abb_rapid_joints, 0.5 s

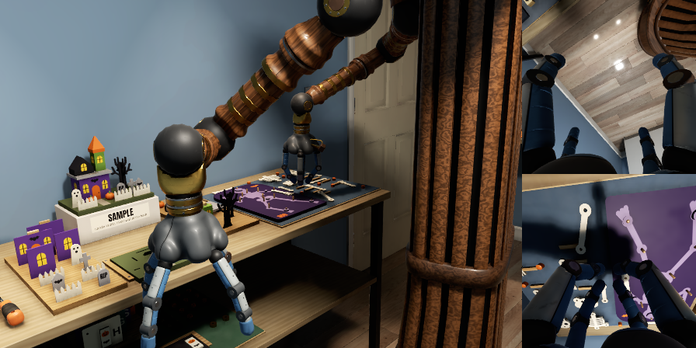R joints 69 80 -124 120 59 -67 37, 508 -344 79, 5 -3 -100, 91 40 3, 29, tips 0 -24 179, 24 0 179, 0 24 179, -24 0 179. L joints -2 51 105 127 -50 -102 -35, 216 618 127, 0 0 -100, 0 -100 0, 195, tips 0 110 179, 110 0 179, 0 -110 179, -110 0 179. Torso joints 480. Base. Camera -286 1164 559, 52 -81 -26, -85 -53 -4
T_ROB_R: MoveAbsJ [69.0,80.5,-123.6,120.0,59.3,-67.1,37.2], vmax, fine, tool0;
T_ROB_R: g_MoveTo 28.6;
T_ROB_R: Set_thumb [0.0,-24.0,179.1];
T_ROB_R: Set_index [24.1,0.2,178.8];
T_ROB_R: Set_middle [0.0,24.2,179.1];
T_ROB_R: Set_ring [-24.4,0.2,178.9];
T_ROB_L: MoveAbsJ [-2.3,51.4,105.3,126.7,-50.4,-102.1,-35.5], vmax, fine, tool0;
T_ROB_L: g_MoveTo 195.4;
T_ROB_L: Set_thumb [0.0,109.7,178.8];
T_ROB_L: Set_index [109.7,0.0,178.8];
T_ROB_L: Set_middle [0.0,-109.8,178.8];
T_ROB_L: Set_ring [-109.8,0.0,178.8];
Set_torso [479.9];
Set_base [0.0,0.0,0.0];

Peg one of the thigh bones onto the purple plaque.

T_ROB_R: MoveAbsJ [78.1,78.4,-129.7,129.0,48.0,-70.9,52.0], vmax, fine, tool0;
T_ROB_R: g_MoveTo 28.8;
T_ROB_R: Set_thumb [0.0,-24.2,179.1];
T_ROB_R: Set_index [24.3,0.2,178.8];
T_ROB_R: Set_middle [0.0,24.3,179.1];
T_ROB_R: Set_ring [-24.5,0.3,178.8];
T_ROB_L: MoveAbsJ [-2.5,51.5,105.3,126.6,-50.5,-101.9,-35.3], vmax, fine, tool0;
Set_base [0.1,0.2,0.0];
